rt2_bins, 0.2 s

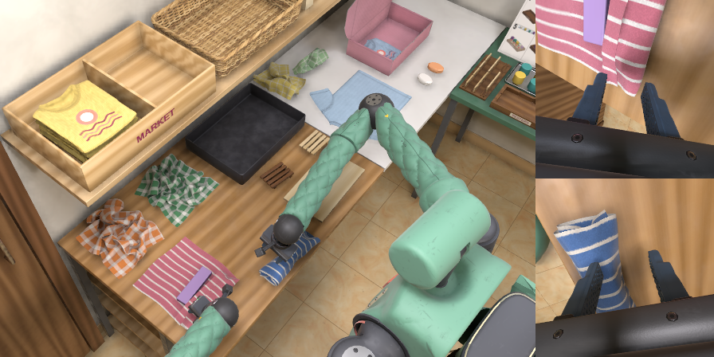R 540 -10 885, 25 2 -97, 97 6 25, 52. L 562 297 867, 52 3 -85, -85 -6 -52, 40. Base. Camera -25 700 2474, 39 -46 -80, -73 -68 4

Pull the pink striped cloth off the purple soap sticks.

0 136 156 126 131 104 128 146 130 131 126 130 116 128 163 128 128 128
